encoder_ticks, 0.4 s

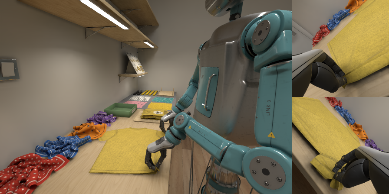R joints -4 55 -56 128 -17 -63 75, 258 -220 811, 0 -1 -100, 100 5 0, 0, tips 16 45 122, 26 54 125, 5 53 123. L joints 10 26 -60 115 -16 -80 68, 324 95 810, -1 0 -100, -100 -5 1, 0, tips 15 -43 122, 17 -58 124, 4 -56 124. Torso joints 391. Base. Camera 336 620 1220, 6 -97 -22, -100 -7 1
1997,2673,1415,3508,1858,1335,2907,0,16,45,122,26,54,125,5,53,123,2159,2347,1362,3356,1867,1143,2823,0,15,-43,122,17,-58,124,4,-56,124,391,0,0,2048

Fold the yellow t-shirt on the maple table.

1936,2694,1409,3543,1794,1324,2941,0,19,68,110,20,38,116,5,47,120,2114,2352,1342,3401,1818,1115,2837,0,19,-65,111,19,-39,116,5,-50,121,391,0,0,2048
